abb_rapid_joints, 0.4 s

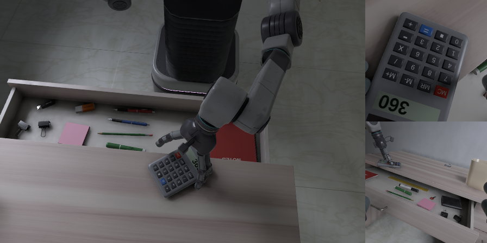R joints 12 12 78 132 -74 87 -146, 419 -465 264, 92 38 -7, 39 -89 23, 126, tips 0 -75 146, 12 74 147, -12 74 147. L joints 104 -1 -34 37 -134 84 -105, 883 -23 133, 28 -34 -90, -62 -78 10, 126, tips 0 75 145, 12 -74 147, -12 -74 147. Torso joints 35. Camera 1172 -15 870, -49 -2 -87, -9 100 3
T_ROB_R: MoveAbsJ [12.4,12.0,77.9,131.6,-73.9,86.7,-145.7], vmax, fine, tool0;
T_ROB_R: g_MoveTo 126.1;
T_ROB_R: Set_thumb [0.0,-74.9,145.6];
T_ROB_R: Set_index [11.5,73.6,146.7];
T_ROB_R: Set_middle [-11.5,73.6,146.7];
T_ROB_L: MoveAbsJ [103.6,-1.4,-33.6,36.8,-133.9,84.1,-104.6], vmax, fine, tool0;
T_ROB_L: g_MoveTo 126.1;
T_ROB_L: Set_thumb [0.0,75.1,145.5];
T_ROB_L: Set_index [11.5,-74.1,146.5];
T_ROB_L: Set_middle [-11.5,-74.2,146.5];
Set_torso [34.5];

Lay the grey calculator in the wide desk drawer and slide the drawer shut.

T_ROB_L: MoveAbsJ [105.1,-1.9,-33.5,34.0,-133.7,85.1,-105.9], vmax, fine, tool0;
T_ROB_L: Set_middle [-11.5,-74.1,146.5];
